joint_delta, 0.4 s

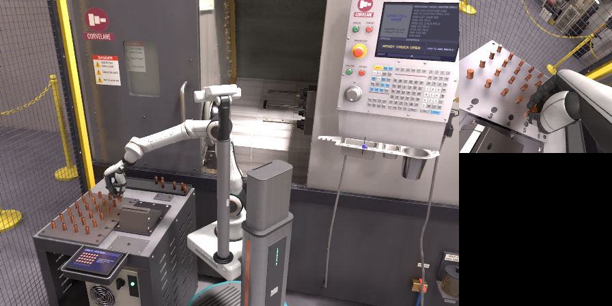R joints -39 3 110 -23 39 9, 516 357 963, -1 -4 -100, 88 48 -3, 5, tips 22 53 176, 34 78 178, 9 80 177, -15 61 79, -31 59 72. Torso joints 411. Base. Camera -1005 972 1863, 68 -61 -40, -66 -75 1

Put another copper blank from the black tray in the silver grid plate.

R390543448420551627495t502512496i497493498m500494497r500500500l501500500 B500500500
